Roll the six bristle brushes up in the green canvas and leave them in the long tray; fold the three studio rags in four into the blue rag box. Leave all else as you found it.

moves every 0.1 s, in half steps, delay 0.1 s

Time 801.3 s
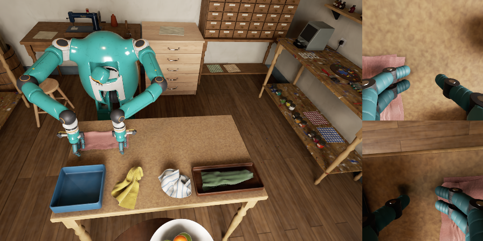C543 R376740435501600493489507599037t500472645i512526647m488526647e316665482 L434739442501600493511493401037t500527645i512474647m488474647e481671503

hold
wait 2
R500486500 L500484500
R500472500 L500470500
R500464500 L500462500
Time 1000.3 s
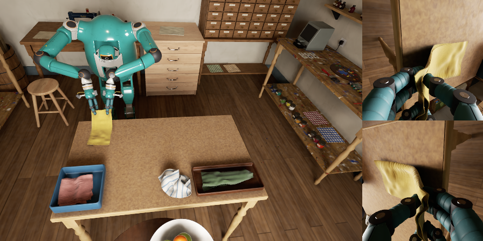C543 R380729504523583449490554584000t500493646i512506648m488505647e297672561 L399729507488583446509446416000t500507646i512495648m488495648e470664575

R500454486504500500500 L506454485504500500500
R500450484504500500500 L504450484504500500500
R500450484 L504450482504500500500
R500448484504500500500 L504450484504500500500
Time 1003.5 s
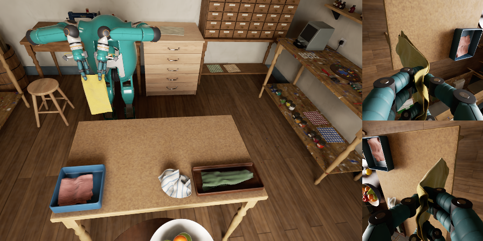C543 R380667505523587456490547588000t500493646i512506648m488505647e301638559 L399668508487587452510453412000t500507646i512496647m488495648e468630577

hold
hold
hold
B500499501
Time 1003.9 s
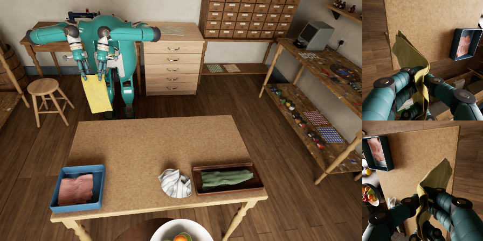C543 R380667505523587456490547588000t500493646i512506648m488505647e301638559 L399668508487587452510453412000t500507646i512496647m488495648e468630577

B501497502
B502496503
B502495504
R498504498 B502494505
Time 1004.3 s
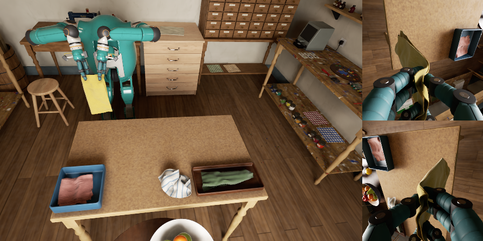C543 R380667505523587456489547588000t500493646i512506648m488505647e300638558 L399668508488587452510453412000t500507646i512496647m488495648e468630577

B503493505
B503491506
B504490508
B504489509
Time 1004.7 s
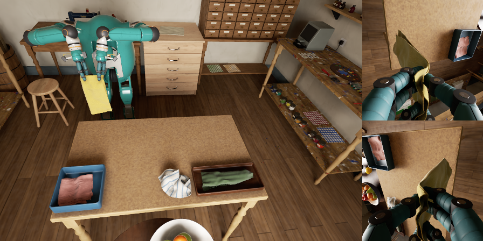C543 R379668503524587456488547587000t500493646i512506648m488505647e299638556 L399668506489587452512453413000t500507646i512496647m488495648e466630577

B504488509
B505486510
B506485511
B506484512
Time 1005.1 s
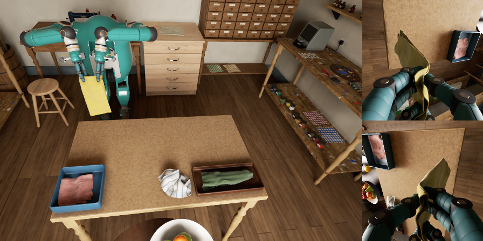C543 R378667500525587457485547587000t500493646i512506648m488505647e296638549 L397668504490587451515453413000t500507646i512496647m488495648e462630577

B506483513
B507482514
B507481514
B508480515
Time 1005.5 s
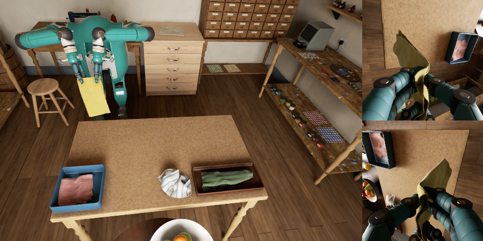C543 R377668497527587458481547586000t500493646i512506648m488505647e292638542 L396668501492587451518453414000t500507646i512496647m488495648e457630577

B508479516
B509477517
B509476518
B509476519
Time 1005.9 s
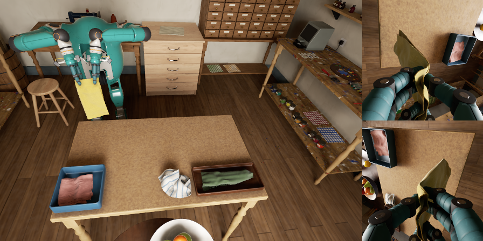C543 R375668492529587460477547585000t500493646i512506648m488505647e289638533 L394668498495587451523453415000t500507646i512496647m488495648e452630576

B509475519
B510474520
B511472521
B511471522
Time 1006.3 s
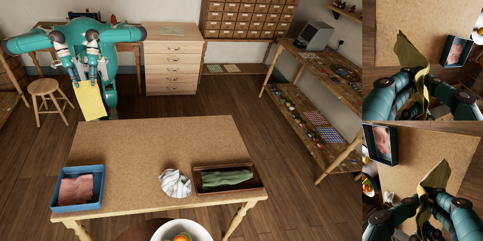C543 R374667487531587461472547584000t500493646i512506648m488505647e286638525 L393668494497587451527453416000t500507646i512496647m488495648e447630576

B511471522
B512470523
B512469523
B512468524
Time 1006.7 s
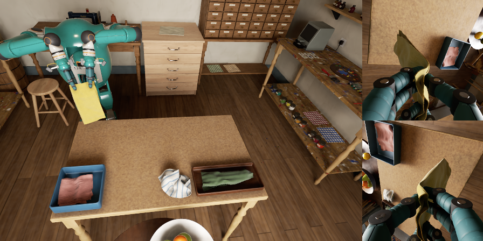C543 R373667481533587463467547582000t500493646i512506648m488505647e283638513 L391668489501587450533453418000t500507646i512496647m488495648e440630574

B512468525
B513467525
B513466525
B514465526
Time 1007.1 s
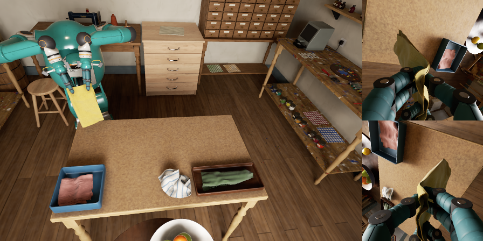C543 R372667474536587466461547579000t500493646i512506648m488505647e280638499 L390668483504587451539453421000t500507646i512496647m488495648e432630572

B514465527
B514464528
B514464528
B514463528
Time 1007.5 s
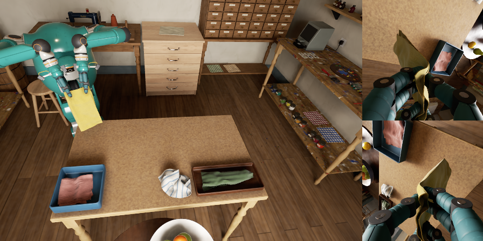C543 R372668466539587469454547576000t500493646i512506648m488505647e278638484 L389668477508587451545453424000t500507646i512496647m488495648e423630569

B515462528
B515462529
B515462529
B515461530
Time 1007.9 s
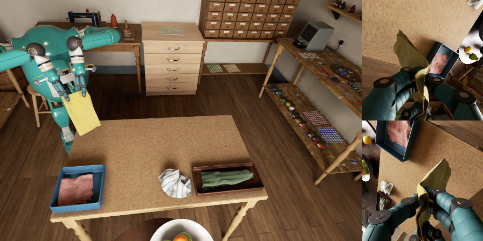C543 R372668458541587473448547571000t500493646i512506648m488505647e277638468 L388668470513587452552453428000t500507646i512496647m488495648e415630565

B516460530
B516460530
B516460531
B516460531
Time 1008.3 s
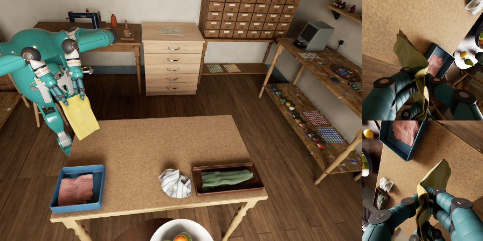C543 R374668449544587477442547566000t500493646i512506648m488505647e278638450 L388668462517587453558453433000t500507646i512496647m488495648e406630559

B516460531
B516460531
B516459531
B516458531
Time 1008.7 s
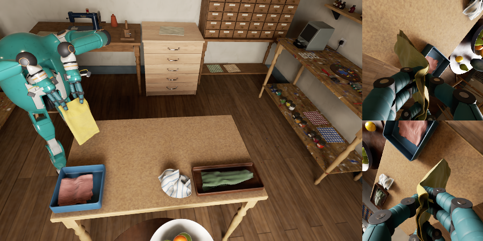C543 R376668441546587481436547561000t500493646i512506648m488505647e280638433 L389668456521587455564453439000t500507646i512496647m488495648e398630554

B516459531
B516459531
B516459532
B516459532
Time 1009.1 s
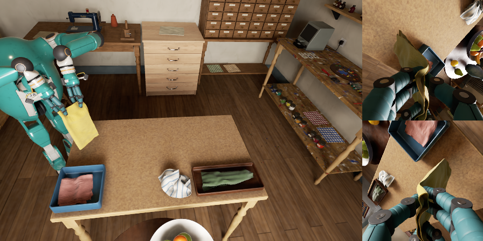C543 R379668432547587485430547554000t500493646i512506648m488505647e284638415 L390668448525587457569453446000t500507646i512496647m488495648e390630547

B517459531
B517459531
B516458531
B516459531
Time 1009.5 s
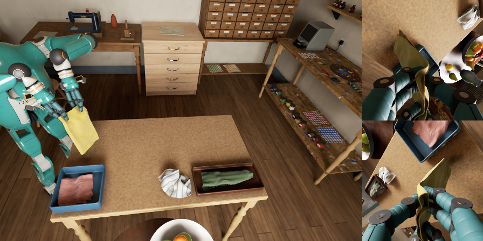C543 R383668424548587490426547547000t500493646i512506648m488505647e290638398 L393668441529587460574453452000t500507646i512496647m488495648e383630539

L501500502 B516460531
B516460531
B516460531
B516460530
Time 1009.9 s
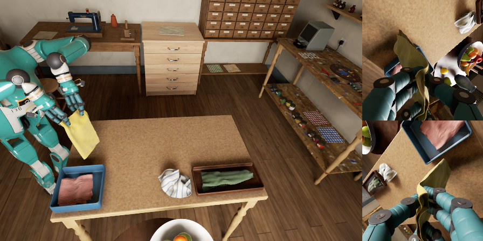C543 R387668416549587494421547540000t500493646i512506648m488505647e297638382 L396668434533587463578453460000t500507646i512496647m488495648e377630531

B515460530
B515461530
B515461530
B515462529
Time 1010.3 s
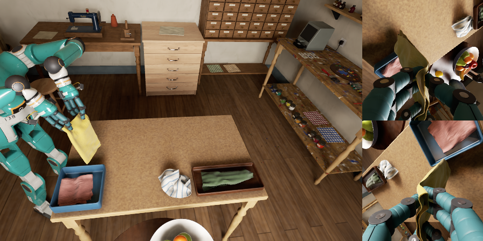C543 R392668409549587499418547533000t500493646i512506648m488505647e306638367 L399668428536587466582453467000t500507646i512496647m488495648e371630522

B515462529
B515463528
B514463528
B514464527
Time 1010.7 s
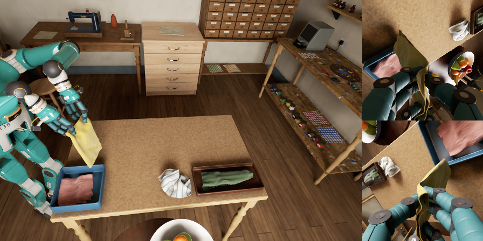C543 R398668402549587504415547525000t500493646i512506648m488505647e318638350 L403668421539587470585453475000t500507646i512496647m488495648e366630512

B514464527
B514465527
B513465526
B513466525
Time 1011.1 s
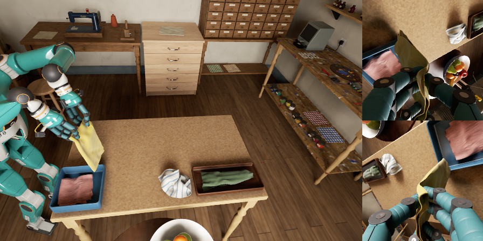C543 R403668398549587507414547519000t500493646i512506648m488505647e325638341 L407668417541587473586453481000t500507646i512496647m488495648e363630505

B513467525
B512468525
B512469524
B512470523
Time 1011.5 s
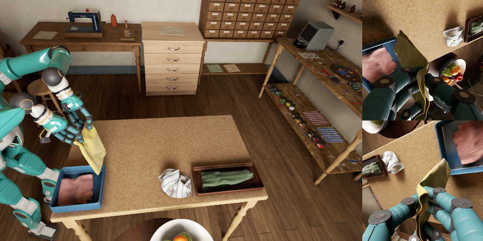C543 R408668393548587511413547512000t500493646i512506648m488505647e335638331 L410668412543587476587453488000t500507646i512496647m488495648e360630497

B512471522
B511471522
B510472521
B510473521
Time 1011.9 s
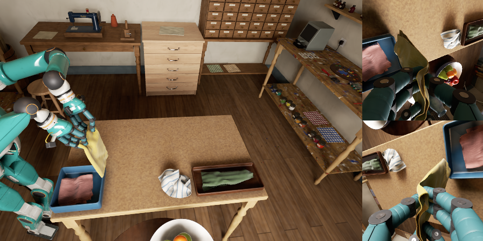C543 R414668389547587514412547506000t500493646i512506648m488505647e345638322 L414668409545587479588453494000t500507646i512496647m488495648e359630490

B510474520
B510475519
B509476518
B509477517
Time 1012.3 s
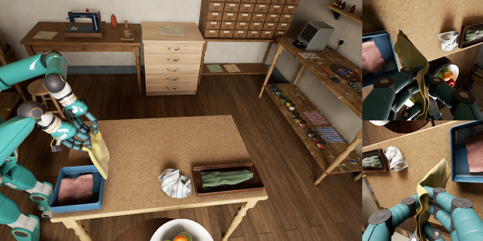C543 R418668386547587517412547501000t500493646i512506648m488505647e354638315 L418668406546587482588453499000t500507646i512496647m488495648e358630483

B508478517
B508479516
B508480515
B507481514
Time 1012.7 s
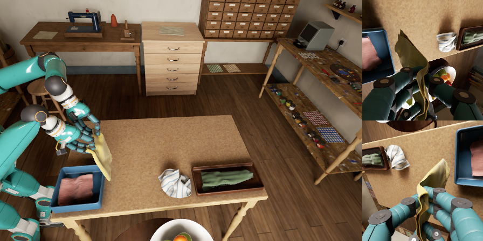C543 R422668384546587519412547496000t500493646i512506648m488505647e362638309 L421668404547587484588453503000t500507646i512496647m488495648e357630478

B506482513
B506483513
B506485512
B506486511
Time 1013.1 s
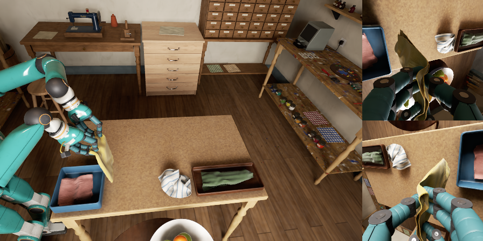C543 R426668382545587521412547493000t500493646i512506648m488505647e370638304 L424668401548587486588453507000t500507646i512496647m488495648e356630472

B505487509
B504488509
B504490508
B503491507
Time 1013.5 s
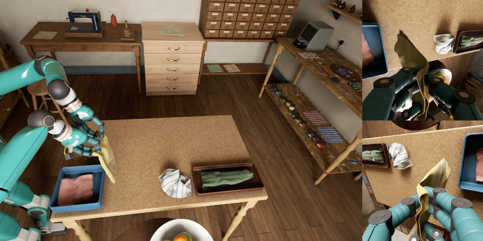C543 R428668381544587522412547490000t500493646i512506648m488505647e374638302 L426668400548587487588453510000t500507646i512496647m488495648e356630469

B503492506
B503493506
B502494505
B501495503
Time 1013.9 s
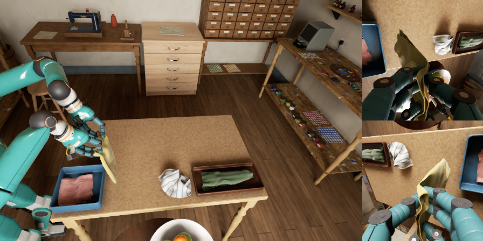C543 R430668380544587523412547489000t500493646i512506648m488505647e377638301 L427668400548587488588453511000t500507646i512496647m488495648e356630468

B501497502
B501498501
hold
hold
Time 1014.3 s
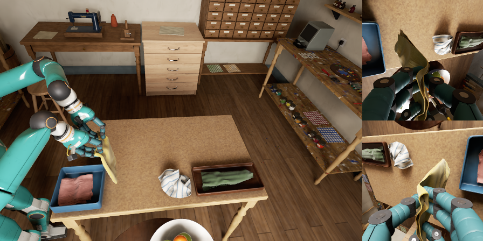C543 R430668380544587523413547488000t500493646i512506648m488505647e378638300 L427668400548587488588453511000t500507646i512496647m488495648e356630467

hold
hold
R488500496 L488500498500500500500
R477502495 L478502495
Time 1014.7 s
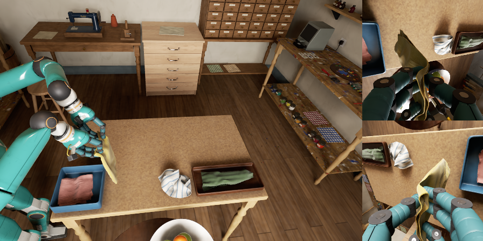C543 R430668380544587523413547488000t500493646i512506648m488505647e378638299 L426668399548587488588453511000t500507646i512496647m488495648e356630467

R465502491500502500500 L469500494
R459504488 L463500493500502500500
R459504488 L461502490
R459504488500502500500 L461504490
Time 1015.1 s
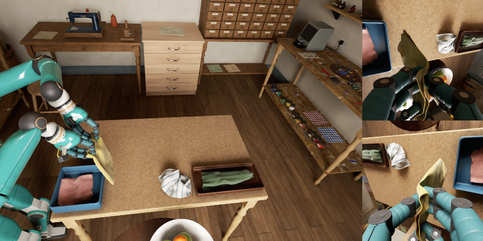C543 R423668378544587523413547489000t500493646i512506648m488505647e377638296 L420668398548587488588453511000t500507646i512496647m488495648e355630469

R459504488 L463504493
R463506491 L465502493
R467508491498502502500 L467504493
R469508492 L471506494
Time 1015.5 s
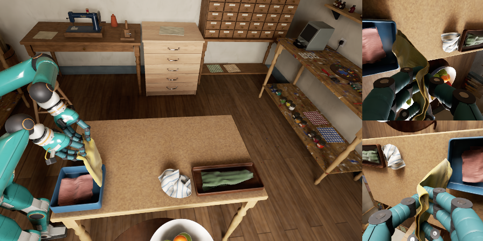C543 R414668377545587523413548490000t500493646i512506648m488505647e376638292 L412668396548587488588453511000t500507646i512496647m488495648e354629471

R471510492500500502500 L473510494
R471514492 L472512496502500502500
R473516492500500502500 L472514496
R477516493 L476516497500500502500
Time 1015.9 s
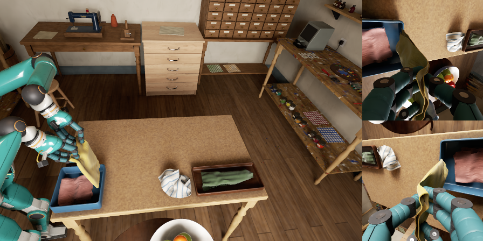C543 R408671375544587523412547490000t500493646i512506648m488505647e375638290 L406671395547587488588454510000t500507646i512496647m488495648e353629472

R483518494499500504500 L482518497
R488520496 L488520500
R492522497 L492522501
R494524499 L496524501
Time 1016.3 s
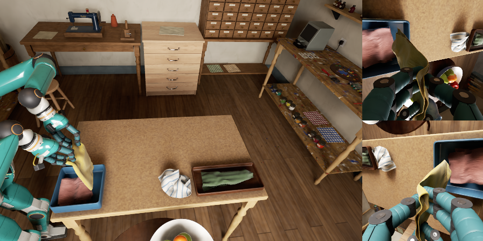C543 R404674374542588523411545490000t500493646i512506648m488505647e375640288 L402674394547587488588454510000t500507646i512496647m488495648e353630473

R498526500 L498526502
R500530498 L500530502
R498534498 L500532500
R498534498 L500534500
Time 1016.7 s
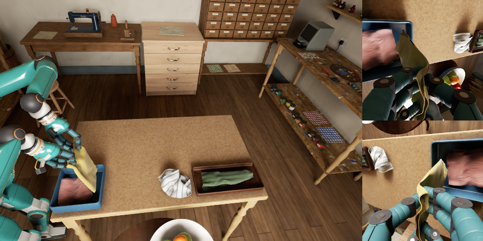C543 R404681374542588523411545490000t500493646i512506648m488505647e375643287 L402681394547587487588454510000t500507646i512496647m488495648e354633473

R498532500 L500532502
R500532500 L498532502e502508502
R498530500 L498528502
R496526497 L498524502
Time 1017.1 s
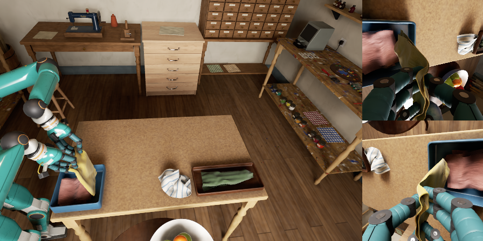C543 R404686374542588523411545490000t500493646i512506648m488505647e375646287 L401686394547588487588454510000t500507646i512496647m488495648e355635474

R498514500 L500514502
L500506502
hold
hold
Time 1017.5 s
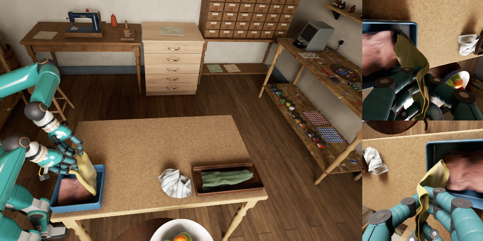C543 R403689374542588523411545490000t500493646i512506648m488505647e375648287 L401689394547587488588454510000t500507646i512496647m488495648e355637474

hold
R496508497 L496508499500500502500
R490514497 L490514501
R482516496500500502500 L482514499500500502500
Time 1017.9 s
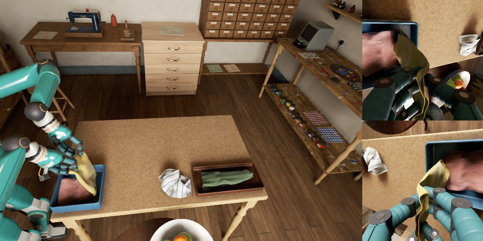C543 R403690374542588523411545490000t500493646i512506648m488505647e375648287 L400690394546588487589455510000t500507646i512496647m488495648e355637474

R478514497499500504500 L478514499499500504500
R476514497497500504500 L478514499
R476516497497500504500 L476516499501500504500
R478518495499500506500 L478518499501498506500
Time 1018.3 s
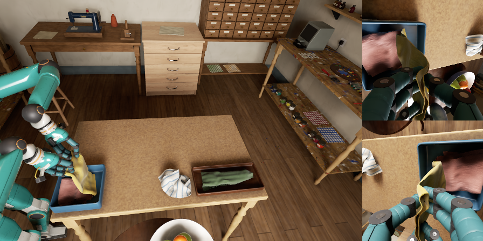C543 R397693374540589522410543490000t500493646i512506648m488505647e375650286 L395693393544589487590457510000t500507646i512496647m488495648e355638474

R478522495499500506500e499504496 L478522499499498506500
R478524495499500506500 L478524499499500506500
R478526497499500508500 L478526499499500508500
R476528497499500508500 L478528499499500508500
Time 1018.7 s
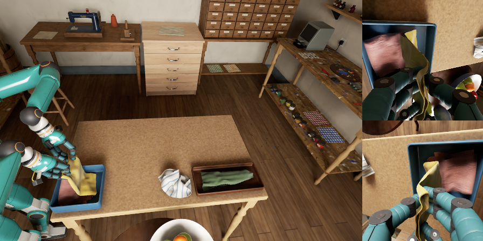C543 R393697373537590522409540490000t500493646i512506648m488505647e375650286 L391697393541590487591460510000t500507646i512496647m488495648e355640474

R476528497499500508500 L478528499499500508500
R478526495499500508500 L478526499501500508500
R478528495499500510500 L478526499501500508500
R478528497497500510500 L480528499499500508500
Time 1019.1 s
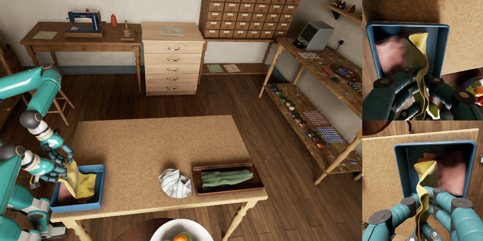C543 R389702373532592522407534489000t500493646i512506648m488505647e375654285 L386702392535593487593466510000t500507646i512496647m488495648e356643474

R480526497497500510500 L480526499499500510500
R480526495499500510500 L480526499499500510500
R478528495499500510500 L480528497499498510500
R480528495499500510500 L480528497499498510500
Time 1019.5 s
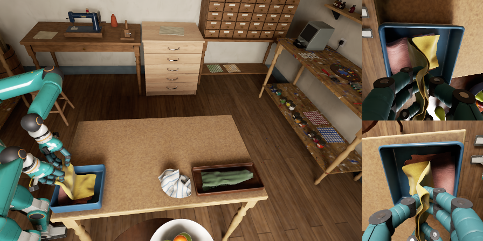C543 R384708372525595521405528489000t500493646i512506648m488505647e375657286 L382708392529595486595472510000t500507646i512496647m488495648e356646474

R480526497499500510500 L480526499499500510500
R480526497499500510500 L482524499499500510500e500508500
R482524497499500508500 L482524499499500510500
R484522496499500508500 L484522500501500508500
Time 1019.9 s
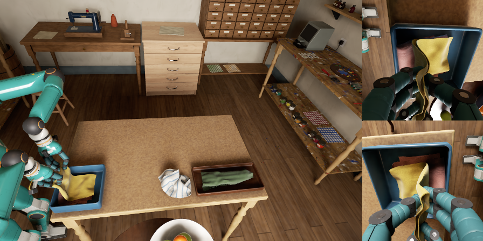C543 R380713372518596520403521489000t500493646i512506648m488505647e375661285 L377714391522596485597480511000t500507646i512496647m488495648e357650474

R484520496499500508500 L486520500501500508500
R488516498499500508500 L488516500499500506500
R490514499 L492512501499500504500
L496508501
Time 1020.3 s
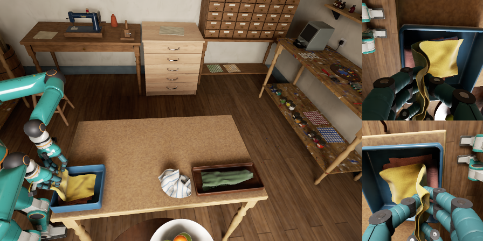C543 R377717371514597520402516489000t500493646i512506648m488505647e375662285 L375717391518597484598484511000t500507646i512496647m488495648e357651474

hold
hold
hold
R502502498497500508500 L502502502499500506500
R504502501498500514500 L504502503498500514500
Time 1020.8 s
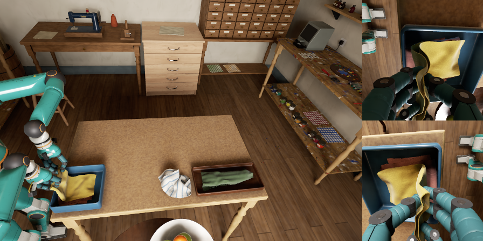C543 R377717371513597519402516489000t500493646i512506648m488505647e375663285 L374717391517597485598484511000t500507646i512496647m488495648e357652474

R508502501497500518500 L508502503497500518500
R508504501497500520500 L508502503497500520500
R510504501497500522500 L508504503497500522500
R512504502497500520500 L510504503497500520500
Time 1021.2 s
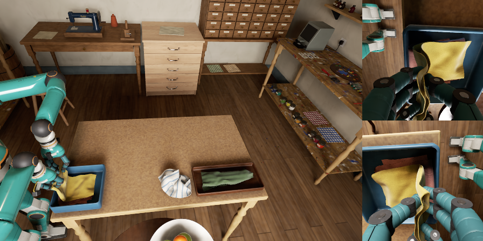C543 R378718372502598518401504488000t500493646i512506648m488505647e375663286 L375718391506598483599496511000t500507646i512496647m488495648e357653474

R514506502497500518500 L512506504497500518500
R514508504497500518500 L514508504497500518500
R518510504497500518500 L517510506499500518500
R522510505497500518500 L521512507500500516500
